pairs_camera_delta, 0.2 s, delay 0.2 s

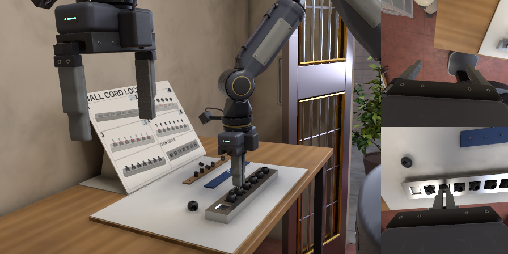R 113 124 874, 5 98 20, 53 -20 83, 6. L -83 -10 424, 5 98 20, 45 -20 87, 110. Camera 369, -5 -98 -20

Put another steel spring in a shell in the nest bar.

R: position x=+0 y=+7 z=+1 rotation rx=+0.2 ry=+0.0 rz=+0.0 grip=+15 | L: position x=+0 y=+0 z=+0 rotation rx=+0.0 ry=+0.0 rz=+0.1
